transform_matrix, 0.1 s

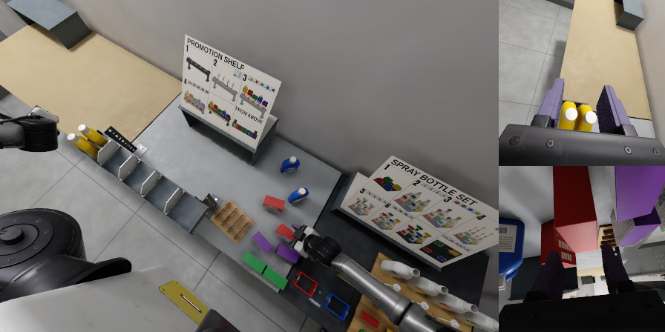R 333 -84 953, 4 58 -82, -100 6 0, 49. L 130 758 1282, 6 88 -46, 99 1 13, 44. Base. Head 34 69. Camera 206 32 1799, 30 20 -93, 57 -82 0
right matrix: -0.049 -0.998 0.037 0.333 -0.815 0.061 0.576 -0.084 -0.577 -0.002 -0.816 0.953; gripper: 0.049
left matrix: -0.117 0.992 0.055 0.130 0.466 0.005 0.885 0.758 0.877 0.129 -0.462 1.282; gripper: 0.044
base: 0.000 0.000 0.000
head: 0.601 1.200

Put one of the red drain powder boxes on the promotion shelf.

right matrix: -0.048 -0.998 0.037 0.333 -0.816 0.060 0.575 -0.084 -0.576 -0.003 -0.818 0.951
left matrix: -0.116 0.992 0.055 0.130 0.466 0.005 0.885 0.758 0.877 0.129 -0.463 1.282
